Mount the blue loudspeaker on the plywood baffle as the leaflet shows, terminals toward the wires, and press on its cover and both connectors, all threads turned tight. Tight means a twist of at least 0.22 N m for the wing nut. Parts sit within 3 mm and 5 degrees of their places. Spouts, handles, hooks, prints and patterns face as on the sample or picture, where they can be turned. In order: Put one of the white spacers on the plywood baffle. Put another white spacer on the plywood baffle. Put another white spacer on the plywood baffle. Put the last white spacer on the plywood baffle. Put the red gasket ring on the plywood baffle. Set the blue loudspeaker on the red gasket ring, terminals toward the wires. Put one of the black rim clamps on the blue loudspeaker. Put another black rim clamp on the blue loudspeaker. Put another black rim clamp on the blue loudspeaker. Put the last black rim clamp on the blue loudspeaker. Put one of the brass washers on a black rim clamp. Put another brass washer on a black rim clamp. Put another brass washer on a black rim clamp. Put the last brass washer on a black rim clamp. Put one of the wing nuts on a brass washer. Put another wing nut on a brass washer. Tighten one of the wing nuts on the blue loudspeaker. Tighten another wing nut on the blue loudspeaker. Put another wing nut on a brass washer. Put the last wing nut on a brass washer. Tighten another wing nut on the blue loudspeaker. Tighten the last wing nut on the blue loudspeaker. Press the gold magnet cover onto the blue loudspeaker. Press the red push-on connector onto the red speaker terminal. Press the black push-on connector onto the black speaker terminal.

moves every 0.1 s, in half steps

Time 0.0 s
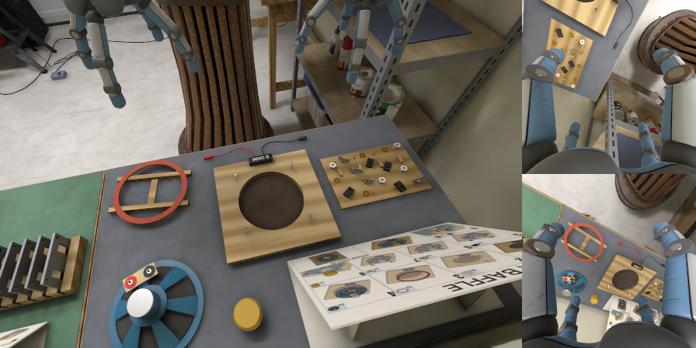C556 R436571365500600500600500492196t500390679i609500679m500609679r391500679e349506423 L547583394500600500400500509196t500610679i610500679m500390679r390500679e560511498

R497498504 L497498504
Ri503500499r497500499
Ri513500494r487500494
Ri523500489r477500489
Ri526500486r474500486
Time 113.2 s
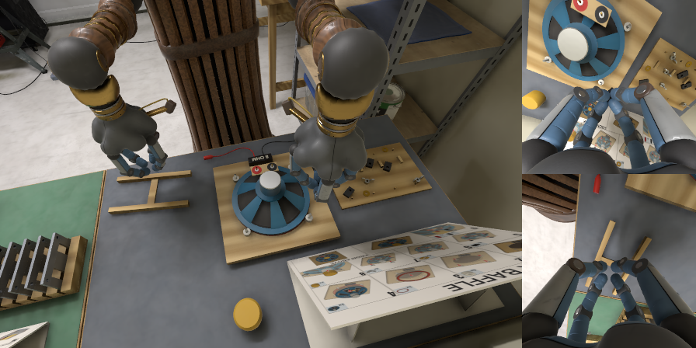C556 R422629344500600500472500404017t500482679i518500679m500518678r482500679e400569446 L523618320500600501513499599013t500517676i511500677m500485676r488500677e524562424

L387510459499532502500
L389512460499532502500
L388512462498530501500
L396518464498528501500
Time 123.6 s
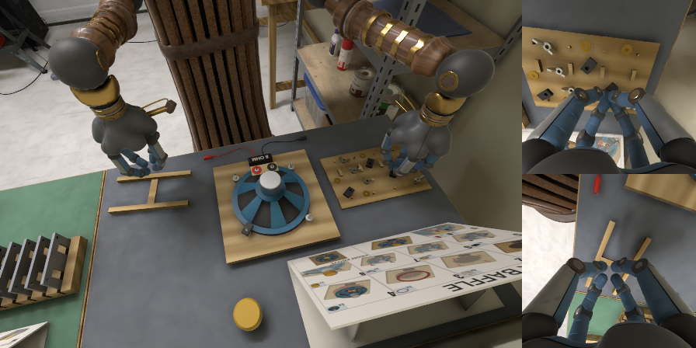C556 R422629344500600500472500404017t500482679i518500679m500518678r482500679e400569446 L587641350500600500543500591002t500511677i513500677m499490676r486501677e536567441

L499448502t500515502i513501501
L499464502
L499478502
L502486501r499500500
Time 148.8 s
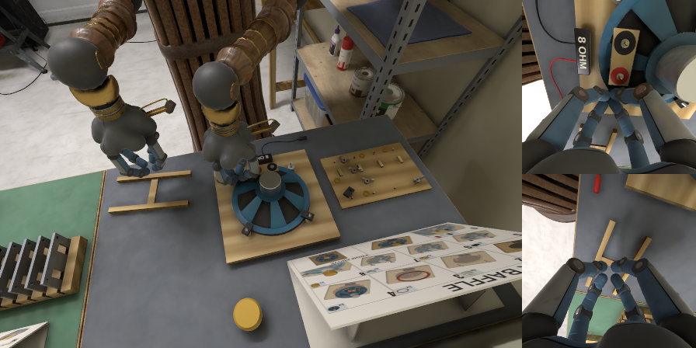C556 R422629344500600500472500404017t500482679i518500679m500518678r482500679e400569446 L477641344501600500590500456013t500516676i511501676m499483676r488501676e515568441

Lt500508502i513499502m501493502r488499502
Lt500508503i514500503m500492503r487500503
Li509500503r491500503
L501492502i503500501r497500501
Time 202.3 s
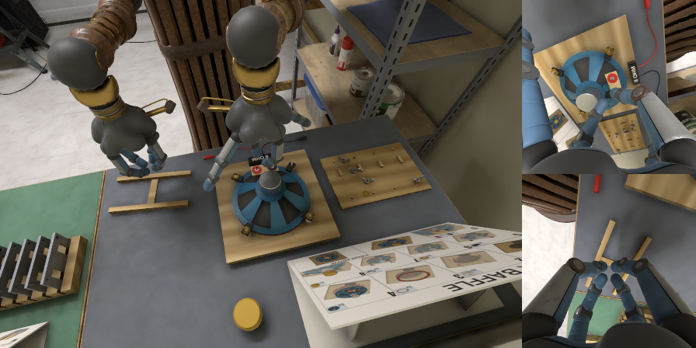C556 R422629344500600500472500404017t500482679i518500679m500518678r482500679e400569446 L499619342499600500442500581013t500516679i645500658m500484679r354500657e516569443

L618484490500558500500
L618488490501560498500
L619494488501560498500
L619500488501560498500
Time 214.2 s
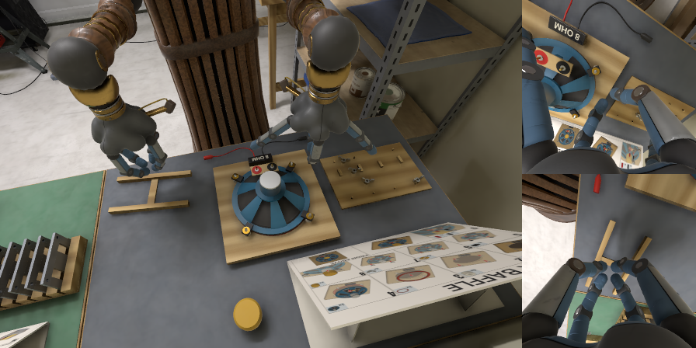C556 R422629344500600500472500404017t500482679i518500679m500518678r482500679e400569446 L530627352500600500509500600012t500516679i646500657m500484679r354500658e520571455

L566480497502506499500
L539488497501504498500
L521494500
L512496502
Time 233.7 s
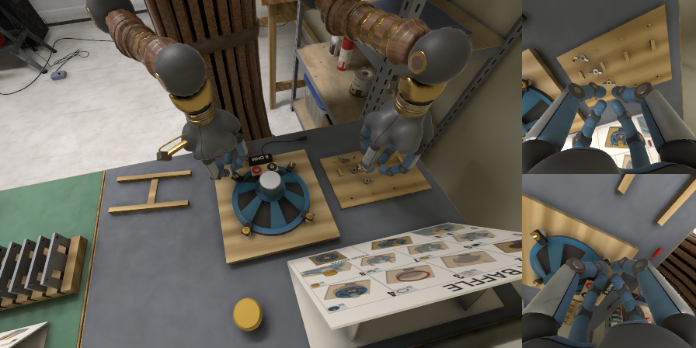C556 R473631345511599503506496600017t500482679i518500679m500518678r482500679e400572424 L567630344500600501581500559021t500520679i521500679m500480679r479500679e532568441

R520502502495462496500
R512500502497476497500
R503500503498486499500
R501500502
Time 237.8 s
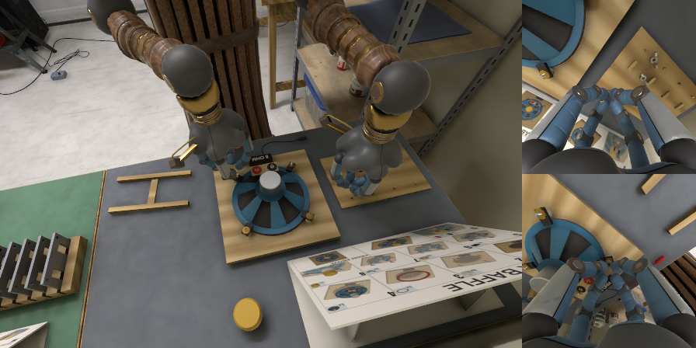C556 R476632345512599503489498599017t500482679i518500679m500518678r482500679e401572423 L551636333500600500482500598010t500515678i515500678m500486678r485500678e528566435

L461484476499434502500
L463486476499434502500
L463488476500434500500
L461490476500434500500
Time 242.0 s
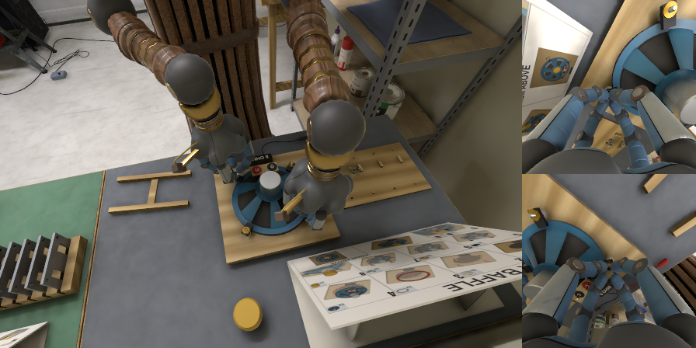C556 R476637344512599504490498599017t500482679i518500679m499518678r482500679e401572423 L524639315500600500400500509007t500513677i513499677m500487678r487499677e520560419

R501510502508572502500 L501500502500594500500t500468474i456500460r544501459
R499498502510588503500 L501502504500594500500t500469475i459499461m502542460r541501461
R499498502511592503500 L501502504500594500500
R499498502511592503500r500498500 L501502504500594500500
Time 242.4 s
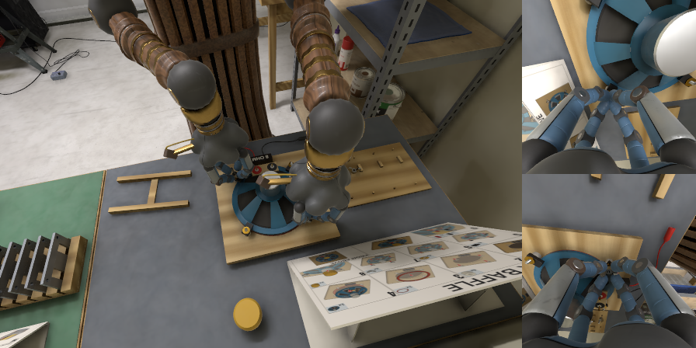C556 R476638344513599503550491586017t500482679i519499679m500518679r481502679e402572423 L524639315500600499432501573001t500511676i510501675m498491676r490499675e522560419

R499498502511592503500i499501500r500497500 L501502502502594501500
R500500500512592502500 L501502502502592501500
R500500500512592502500r501496500 L501502502502592501500
R499500502511592503500 L501502502502594501500
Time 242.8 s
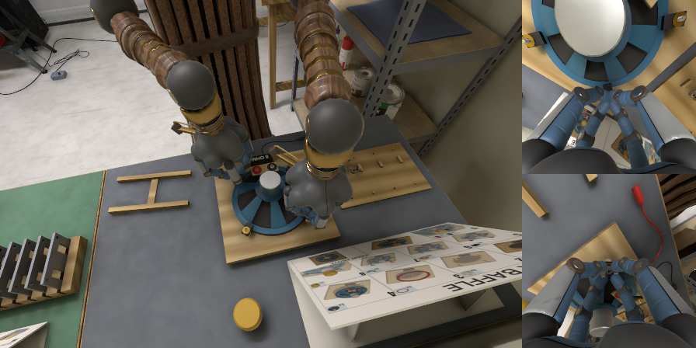C556 R476638344513599503594486531017t500482679i519500679m500518679r481502679e403572424 L524639315500600499497501600001t500511676i510501675m498491676r490499675e525560419

R499498502511592503500r501496500 L501502502502594501500
R499498502511592503500 L501502502502594501500
R499500502511592503500i498501499 L501502502502594501500
R499500502512592502500r501497499 L501502502501592498500
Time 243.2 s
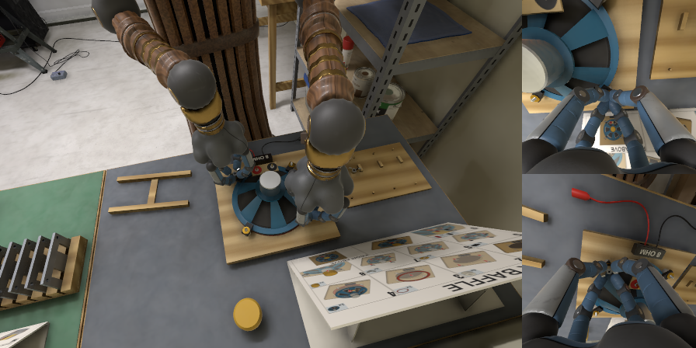C556 R476638344512599503591490460017t500482679i519500679m500518679r482500679e403572425 L524639315499600500565501576001t500511676i510501675m498491676r490499675e528560419

R499498502512590502500 L501502502501592498500
R499498502511590503500 L501502502502594499500
R501498502511592503500 L501502502502594499500
R501498502512592502500 L501502502501594498500
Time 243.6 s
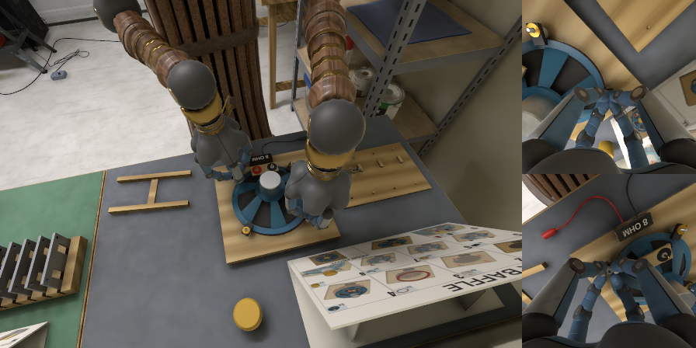C556 R476638344512599503543497410017t500482679i519500679m500518679r481499679e404572425 L524639315500600500599500514001t500511676i510501675m498491676r490499675e531559419

R499498502512592502500 L501502502501594498500
R499498502511592503500 L501502502501594498500
R500498500510592503500r502499499 L501502502501582498500t500470477i460499463m502541462r541501463
R500500500510592503500i498502499 L499500502t500479485i470499476m502530476r530501476
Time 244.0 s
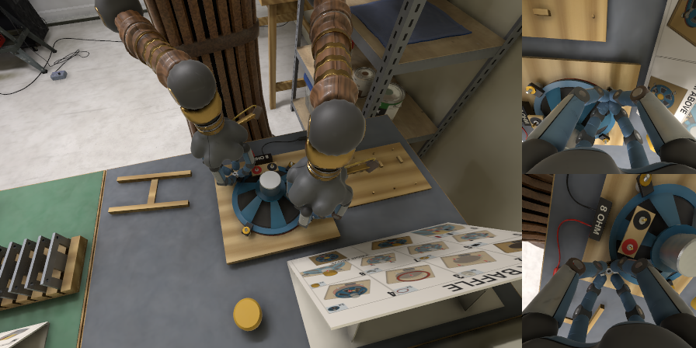C556 R476638344513599503473506404017t500482679i518499679m500518679r481498679e405572426 L524639315500600500585500447001t500511676i510501675m498491676r490499675e534559418

R499500502512592502500r502500499 L499496502500502500500t500495496i492499494m502508494r509501494
R499498502512592502500 L499478502500486500500t500506502i507499503m502493503r493501503
R499498502511592503500r502501499 L498454501499482498500t500507502i508499503m502491503r492502503
R499498502511592503500 L498454501499460498500i508498503r492502503
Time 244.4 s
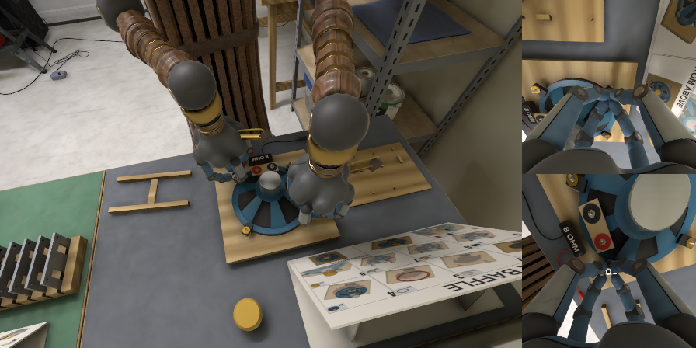C556 R476638344512599503417512446017t500482679i517499678m500518679r481499679e406572427 L524634315500600500587500452011t500516678i514501677m500486677r486500677e534559419

R499498504510592503500i500503500 L499482504500428500500i504499502r496501502
R498486501508562502500 L499498502500410500500t500500501
R499464502502510501500 L500500500500406500500
R500458500494466498500 L500498500500406500500
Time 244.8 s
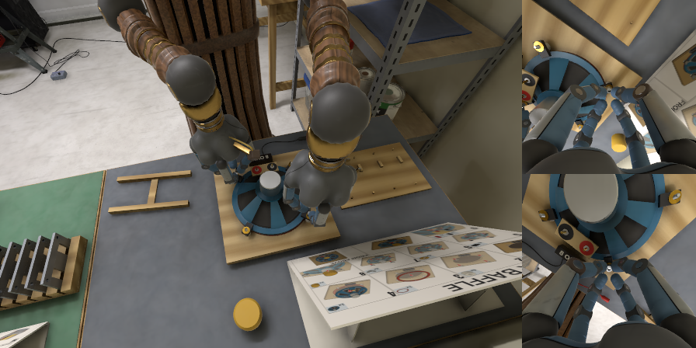C556 R476634344512599503402513485017t500482679i518501679m500518679r483500678e406572427 L524632315500600500599500513017t500518679i518500679m500482679r482500679e531559419

R499478502490432497500i499500500r499500501 L499498502500408500500
R499496504490412497500i500498500 L499498504500410500500
R501500502490408499500 L499498502500410500500
R500498500488408498500 L499498502500410500500
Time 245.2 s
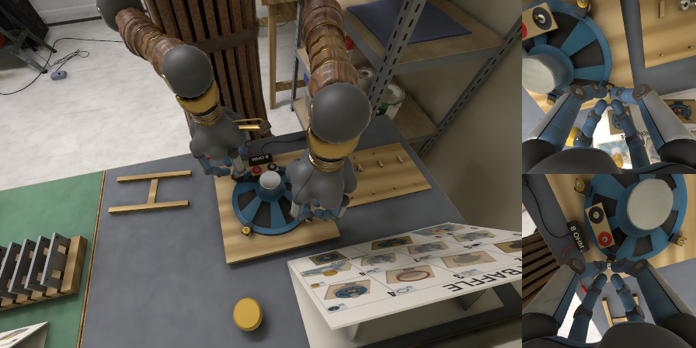C556 R476632344512599503429511431017t500482679i518500679m500518679r482500679e406572426 L524632315500600500567500574017t500518679i518500679m500481679r482500679e528560419

R499498502489408497500 L501500502500410500500
R499500502489408497500 L501500502500408500500
R499500502489408497500 L499498502500408500500
R501498502488410498500 L499498502500410500500
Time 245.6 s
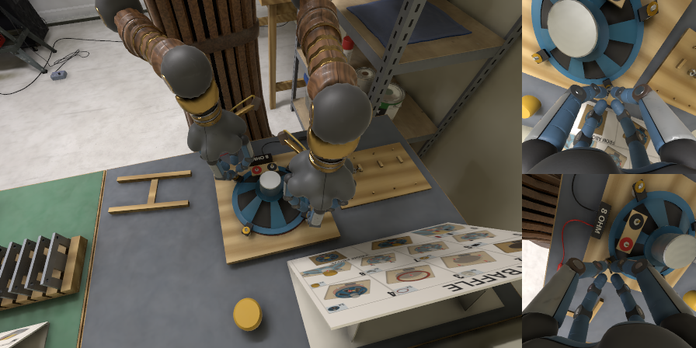C556 R476632344513599503492504400017t500482679i518500679m500518679r482500679e405572426 L524632315500600500502500600017t500518679i518500679m500481679r482500679e525560419

R499498502488410498500 L499498502500410500500
R501498502489408497500 L499498502500410500500
R499500502489408497500 L499498502500410500500
R499500502488408498500 L499498502500410500500
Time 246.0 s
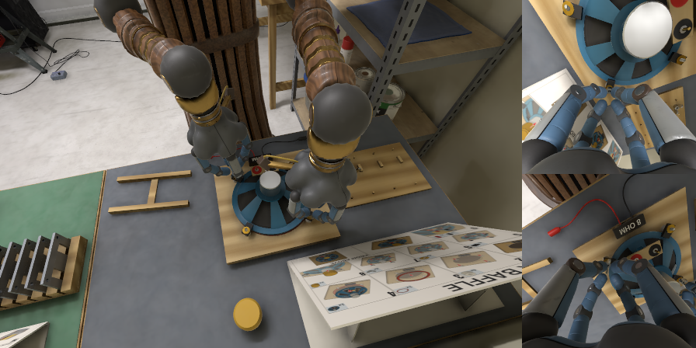C556 R476632344513599503559495420017t500482679i518500679m500518679r482500679e404572425 L524632315499600500437499578017t500518679i518500679m500481679r482500679e522560419

R501498502488408498500 L499498502500410500500
R499498502488410498500 L501498502500408500500
R499498502489410497500 L501498502499408498500
R501498502489408497500 L499498502499410498500
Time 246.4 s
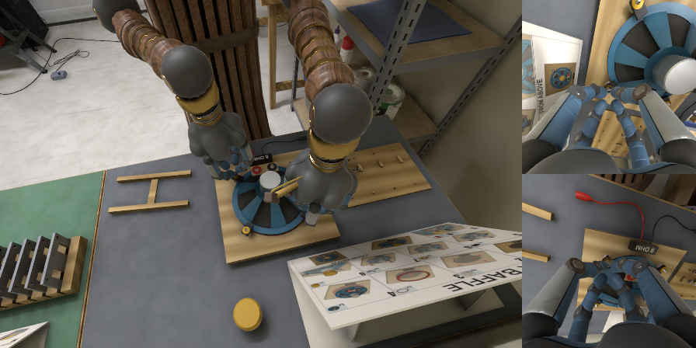C556 R476632344513599503597488478017t500482679i518500679m500518679r482500679e404572425 L524632315500600500402500517017t500518679i518500679m500481679r482500679e519560419

R501498502488408498500 L499498502500410500500
R499500502488408498500 L499498502500410500500
R499500502489408497500 L499498502500410500500
R499498502489410497500 L501500502498410499500
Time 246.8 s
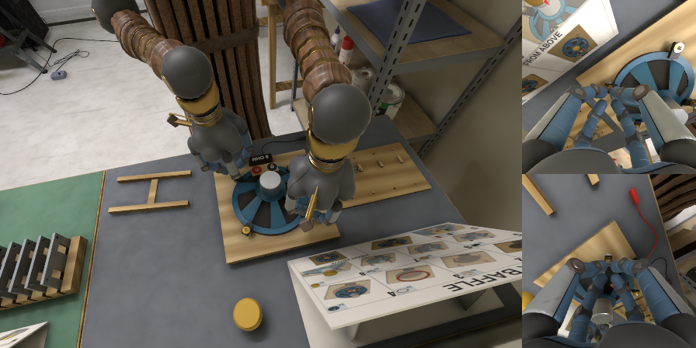C556 R476632344513599504587487548017t500482679i518500679m500518679r482500679e403572424 L524632315500600500414500450017t500518679i518500679m500481679r482500679e516560419

R501498502488410498500 L499498504498410499500
R499498502488408498500 L499498504500426500500
R499498502489408497500 L501498502500464500500
R501500502489408497500 L499500502500492500500
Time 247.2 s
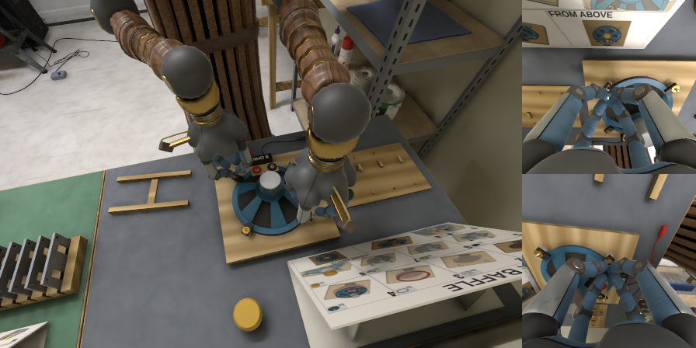C556 R476632344513599504533492594017t500482679i518500679m500518679r482500679e403572423 L524632315500600500449500414017t500518679i518500679m500481679r482500679e514560419

R499500502486408498500
R501498502489416497500 L501498502
R499498502494450498500
R499498502498484499500
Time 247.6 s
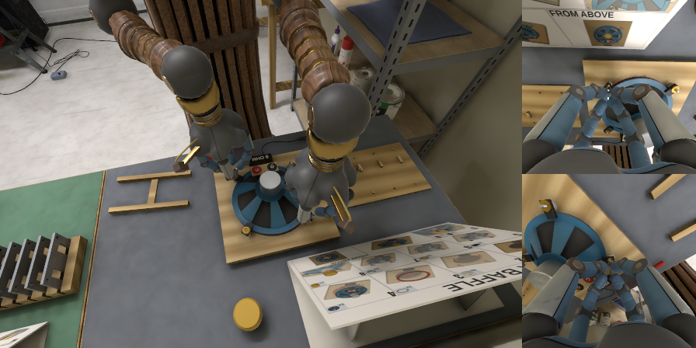C556 R476632344512599504477499597017t500482679i518500679m500518679r482500679e403572423 L524632315500600500450500414017t500518679i518500679m500481679r482500679e514560419

R501498504498498499500
hold
R499500502
R500500500500500500500
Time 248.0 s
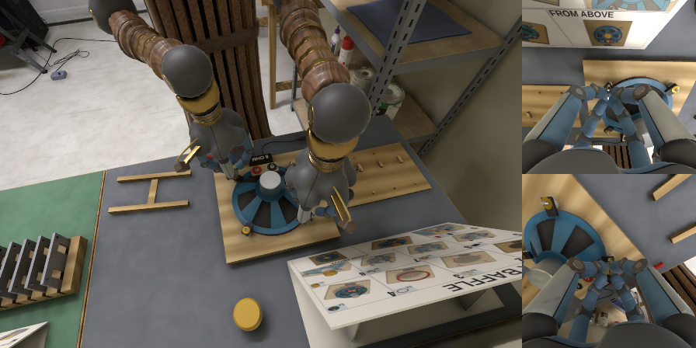C556 R476632344513599503476500597017t500482679i518500679m500518679r482500679e402572423 L524632315500600500449500414017t500518679i518500679m500481679r482500679e514560419

hold
R501498502
L499498502
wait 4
R501500502
hold
R501498502
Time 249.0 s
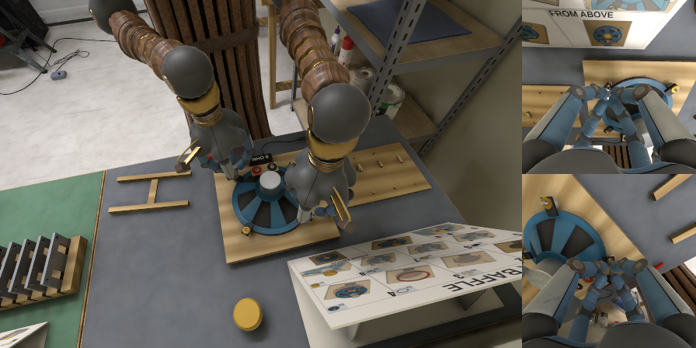C556 R476632344513599503476500597017t500482679i518500679m500518679r482500679e402572423 L524632315500600500449500414017t500518679i518500679m500481679r482500679e514560419

hold
hold
R501524502500496500500e496500493 L501524502500506500500
R501546502500500500500 L501544502500518500500
R499532502504536501500 L501532502500550500500
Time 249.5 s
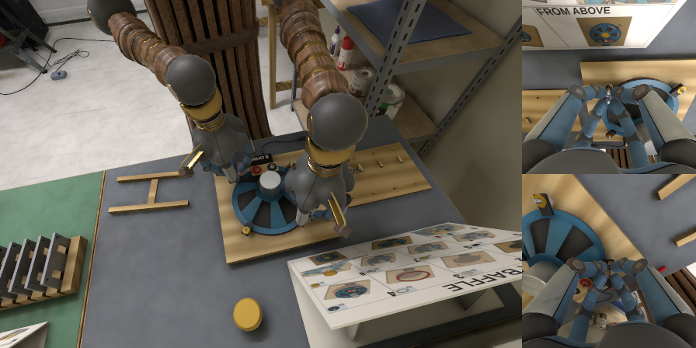C556 R477637345512599504475499597017t500482679i518500679m500518679r482500679e402572422 L524637315500600500444500417017t500518679i518500679m500481679r482500679e515560418

R499508502508574502500 L501508502498582499500
R501498504510590503500 L501498502498596499500
R499498504511592503500 L499498502500598500500i500502500r500499500
R499500502512592502500m499499500 L501498502500596500500r500498499
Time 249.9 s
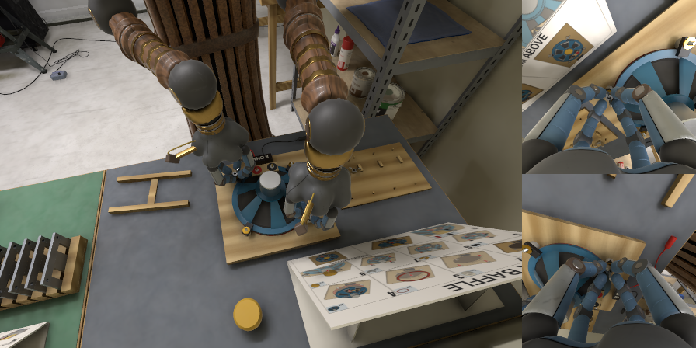C556 R476638345512599503537492592019t500481679i518500679m501519679r482500679e402572423 L524638315500600500404500472017t500518679i519498679m500481679r481502679e517560419

R501500502512592502500m499499500 L501498502500596500500i500503499
R499500502511592503500 L499498502500596500500r501497499
R499498502511592503500 L499498502499596502500
R501498502511592503500t500501499 L501498502500598500500i499502500
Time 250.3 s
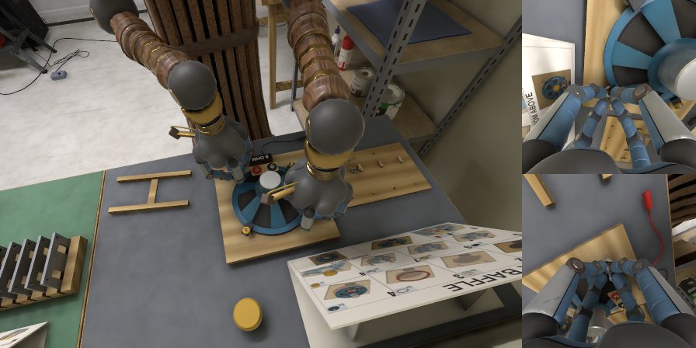C556 R477638344513599503589487544019t500481679i518500679m501519679r482500679e403572424 L524638315500600500410500545017t500518679i519500679m500481679r481501679e520560419

R501500502511592503500m498498500 L501498502500598500500i499502500r501497500
R501498502512592502500 L502498501502596501500r501497500
R499498502512592502500 L500498500502596501500
R499498502511592503500t500502500 L499498502500596500500r501497500
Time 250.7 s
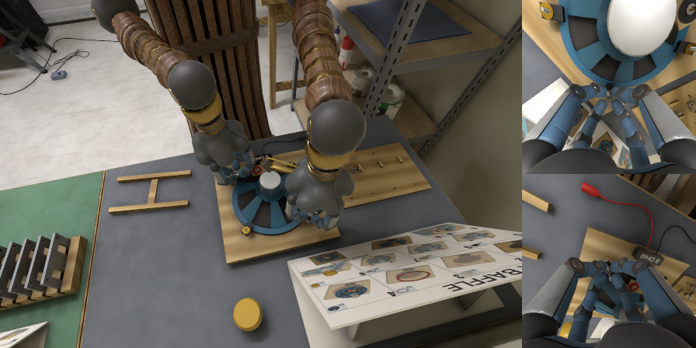C556 R477638345513599503596488474018t500481679i518500679m500518680r482500679e403572425 L524638315500600500465500594017t500518679i519501679m500481679r481500679e523560419

R499498502511592503500m499499499 L501498502500596500500
R501500502512592502500 L501498502500598500500r502497499
R499500502512592502500t500502499 L499498502500598500500i498501499
R499498502511592503500 L499498502500596500500i498500499
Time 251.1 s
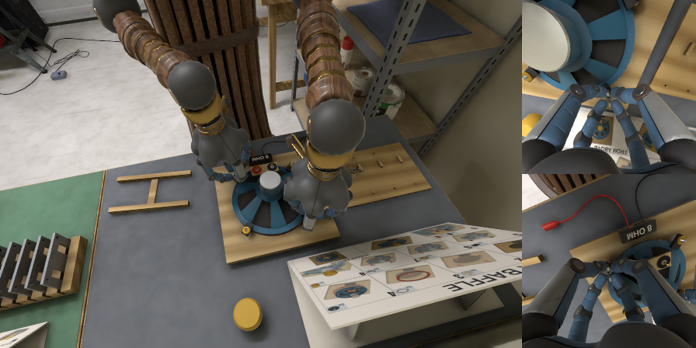C556 R477639345513599503555495417017t500482679i518500679m500518679r482500679e404572425 L525638315500600500539500592017t500518679i519501679m500481679r482499679e526560419

R499498502511592503500 L499498502500596500500r502499499
R501498502511592503500 L499498502500596500500i498500499
R501498502511592503500 L501498502500596500500
R499498502510592501500t500501499m499499499 L501498502500596500500
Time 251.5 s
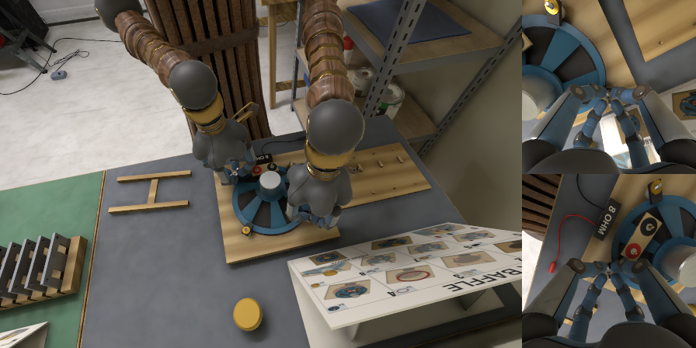C556 R477638345512599503487505401017t500482679i518500679m500518679r482500679e405572426 L525638315501600500591499541017t500518679i519500679m500481679r482499679e529560419

R499500502510592501500 L499498502500598500500
R499500502511592503500 L499498502500598500500i497501499
R499498502511592503500 L499498502500596500500r502500499
R499498502512592502500 L501496502500592500500
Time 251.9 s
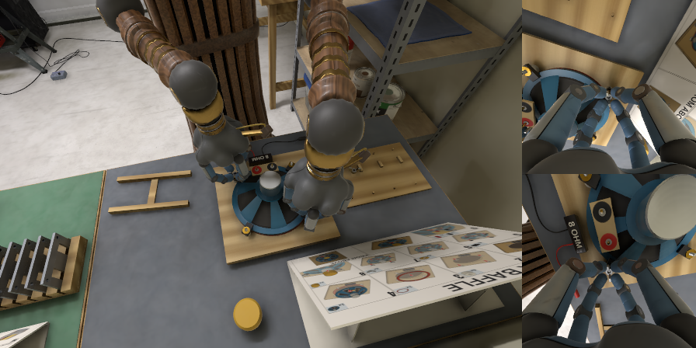C556 R477638344512599503425511435017t500482679i518500679m500518678r482500679e406572426 L524638315501600500595499467017t500518679i519500679m500481679r482499679e533559419

R499498502512592502500 L501478502
R499498502510590503500m498500500 L499458502500498500500
R499482502506552502500 L499462502500452500500
R499458502500500500500 L499484502502420501500i501500500r499500500
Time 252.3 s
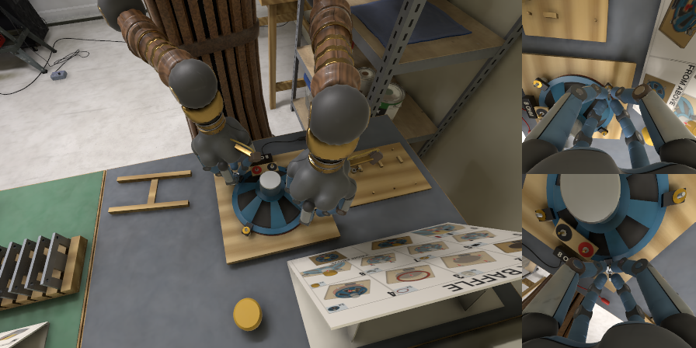C556 R477637345512599503402513488018t500482679i518500679m500519679r482500679e406572427 L525632315501600500592499462017t500518679i516501678m500481679r483499678e533559419

R499460502494458498500 L499498502500408500500r499501501
R501482502490426497500t500499500m500499500 L499500502500406500500
R501498502490410497500m501500500 L499498502500406500500
R499500502488408498500t500499501m502500500 L499498502500408500500
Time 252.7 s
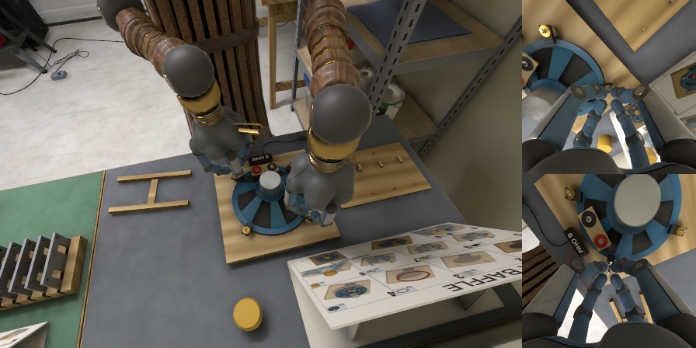C556 R477632345513599503419512442017t500482678i518500679m499518679r482500679e406572426 L525632315500600500595500533017t500518679i518500678m500481679r482500679e530559419

R498498499488410498500 L499498502500408500500
R499498502489408497500 L499498502500408500500
R501498502489408497500 L499498502500408500500
R499500502488408498500 L499500502500408500500
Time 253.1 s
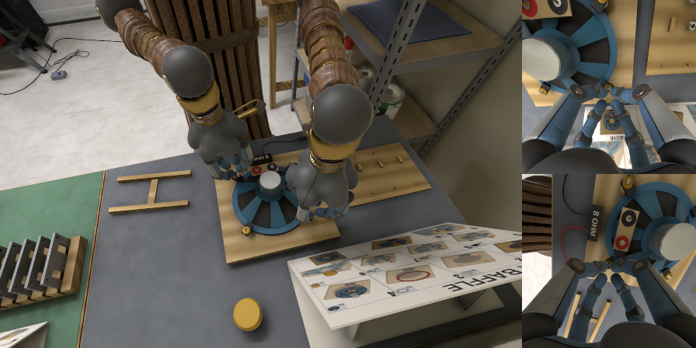C556 R477632344513599503477506403017t500482679i518500679m500518679r482500679e405572426 L525632315500600501550500587017t500518679i518500678m500481679r482500679e527560419

R499500502488408498500 L499500502498408499500
R499498502489410497500 L501498502498408499500
R501498502489410497500 L501498504500408500500
R499498502488408498500 L499498504500408500500
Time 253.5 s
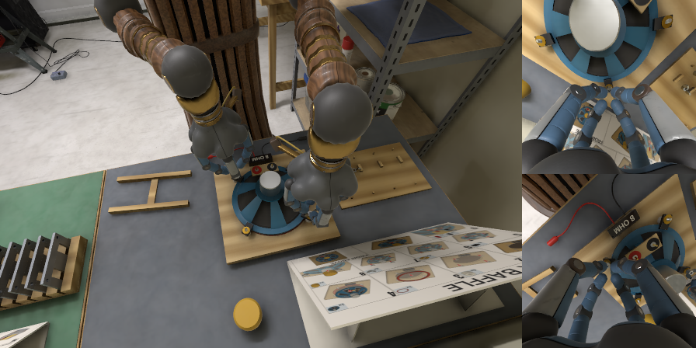C556 R477632344513599503546497411017t500482679i518500679m500518679r482500679e405572426 L525632315500600500480500598017t500518679i518500678m500481679r482500679e524560419

R499500502488408498500 L499498502500408500500
R501500502489408497500 L500498500500408500500
R501498502489408497500 L499498502500408500500
R499498502488408498500 L499498502500408500500
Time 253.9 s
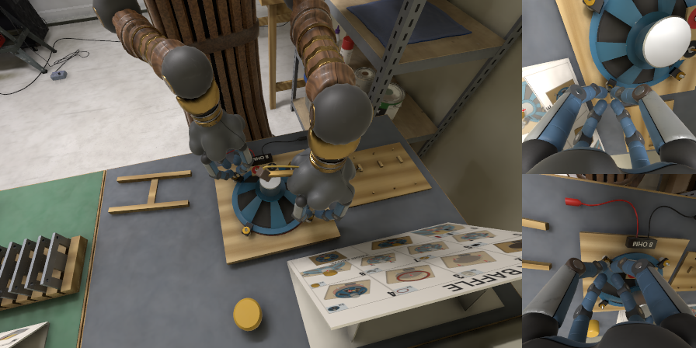C556 R477632344513599503593489464017t500482679i518500679m500518679r482500679e404572425 L525632315500600500421499561017t500518679i518500678m500481679r482500679e521560419

R499498502488410498500 L499498502500408500500
R499498502488410498500 L499498502498408499500
R501498502489408497500 L501498502499408498500
R501498502489408497500 L499498502500408500500
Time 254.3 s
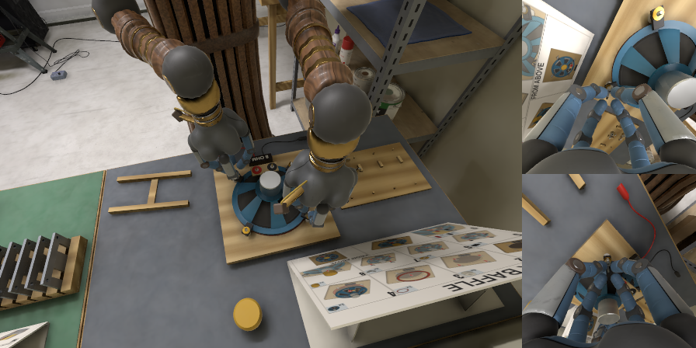C556 R477632344513599504593487534017t500482679i518500679m500518679r482500679e404572424 L525632315500600500400500493017t500518679i518500678m500481679r482500679e518560419

R499500502488408498500 L499498502500408500500
R499500502488408498500 L501500502500408500500
R499498502489410497500 L499498504500408500500
R499498502489410497500 L499498504500408500500
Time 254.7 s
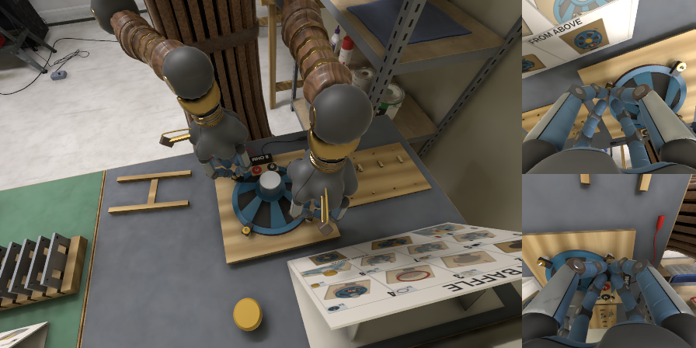C556 R477632344513599504547491588017t500482679i518500679m500518679r482500679e403572424 L524632315499600500429500429017t500518679i518500678m500481679r482500679e515560419

R501498502487408496500 L501498502498426499500
R499500502486408498500 L499498502498462499500
R499500504490420499500
R501498502494456498500
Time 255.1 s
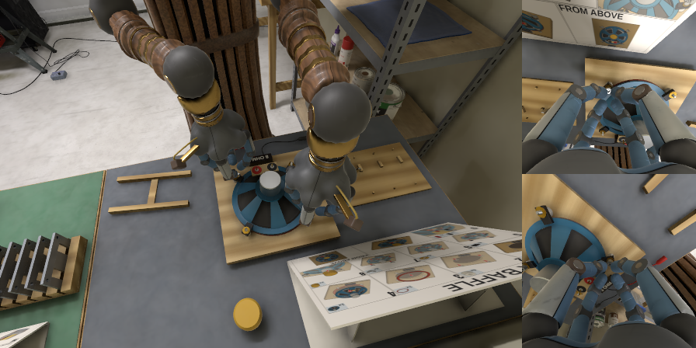C556 R476632345512599503481499598017t500482679i518500679m500518679r482500679e403572423 L524632315500600499458499409017t500518679i518500678m500481679r482500679e514560419

hold
hold
hold
hold
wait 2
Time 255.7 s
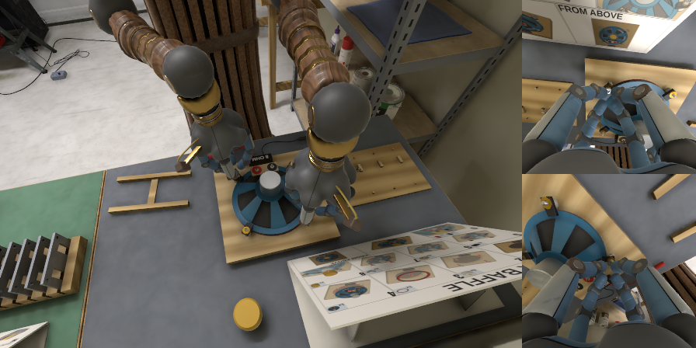C556 R477632344513599503476500597017t500482679i518500679m500518679r482500679e402572423 L524632315500600499457499410017t500518679i518500678m500481679r482500679e514560419

R499524502 L501524502
R498546501500506500500 L501546502500506500500
R499534502506540502500 L501534502500542500500
R499510502510576503500 L501508502500578500500
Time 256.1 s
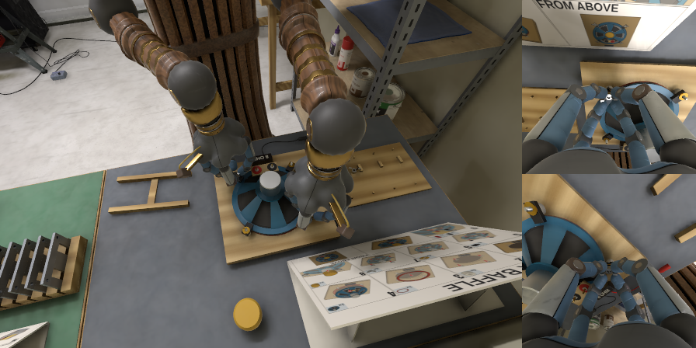C556 R477639344512599504490498599017t500482679i518500679m500518679r481501679e402572423 L524639315500600500445500416018t500518679i518500678m499481679r482500679e514560419

R499498502510592503500 L501498502500592500500
R499498502511594503500 L501500502500594500500m502501500
R499500502512596502500i500501500r501498499 L501500502500594500500t500500499
R501500502512596502500 L501498502500596500500m502501500
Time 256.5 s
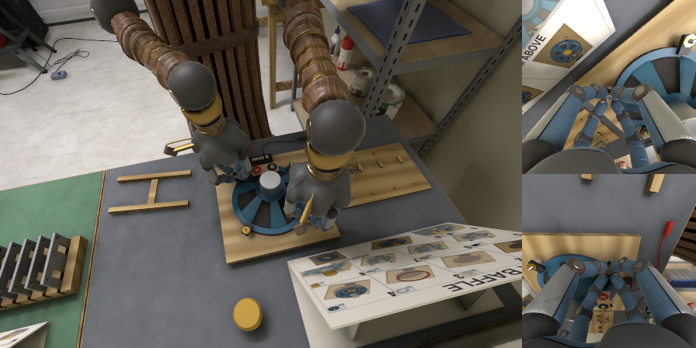C556 R476639344513599503558490581017t500482679i519499679m500518679r481502679e403572424 L525639315500600500404500474018t500519679i518500678m499481679r482500679e517560419

R499498502511594503500r501497499 L499498502500596500500t500499499
R499498502511594503500 L501498502499594502500m502501500
R499498502511594503500 L501498502499594502500
R499498502512594502500i499502500 L499498502500596500500m502501499
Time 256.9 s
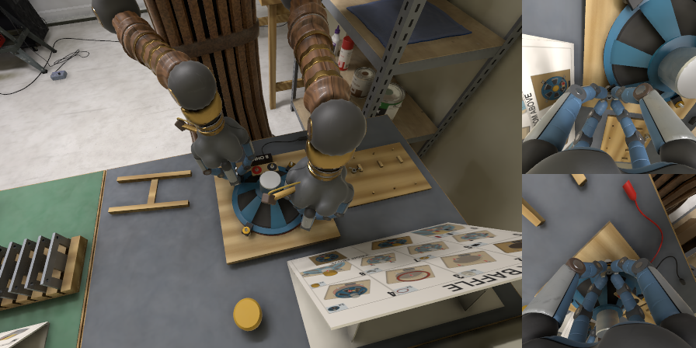C556 R476639344513599503597487520017t500482679i519499679m500518679r482501679e403572425 L525639315500600500411500546018t500519679i518500678m500482679r482500679e520560419

R501500502512594502500r501497500 L499498502500596500500t500498499m502501499
R501500502512594502500i499502499r501497500 L500498500500594500500
R499498502511594503500e500500492 L502498501500594500500
R499498502513594504500i499502499 L501498502500596500500
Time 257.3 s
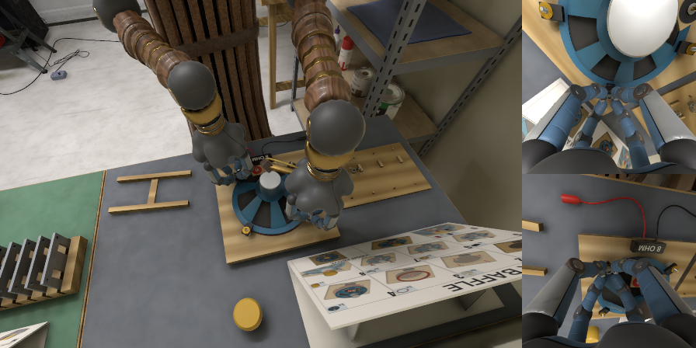C556 R476639344513599503585490449017t500482679i519500679m500518679r482500679e404572425 L525639315500600500465500594018t500519679i518500678m500482679r482500679e523560419

R501498502512594502500 L499498502500596500500
R499498502512596502500 L499498502500594500500t500498500
R499498502512596502500i498502499 L501498502500594500500
R499500502511594503500 L501498502500596500500
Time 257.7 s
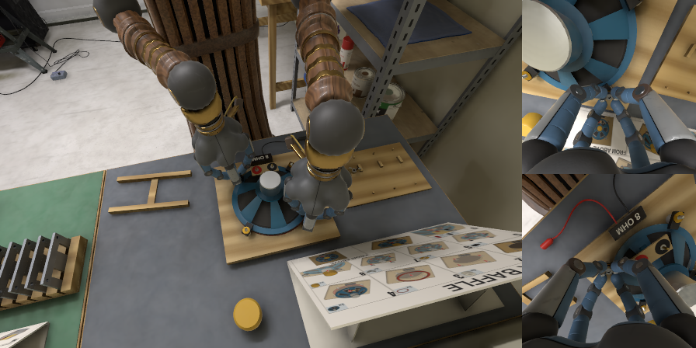C556 R476639344513599503528499404017t500482679i519500679m500518679r482499679e404572426 L525639315500600500537500593017t500518679i518500678m501482679r482500679e526560419

R501500502511594503500 L501498502500596500500t500498499
R501498502512594502500 L499498502502594501500m500501500
R499498502512594502500r501499499 L499498502502594501500
R499498502511594503500i499501500 L499498502500596500500
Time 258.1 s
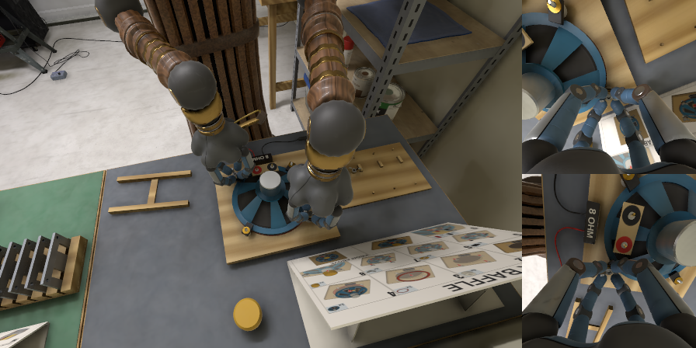C556 R477639344513599503457508410017t500482679i518500678m500518679r481499679e405572426 L525639315500600501590500543017t500518679i518500678m500481679r482500679e529559419

R499498502511594503500 L499498502500596500500
R499498502512594502500 L499498502500594500500
R499500502512594502500 L501498502500594500500t500499499
R499500502511594503500r502500500 L499498502500594500500
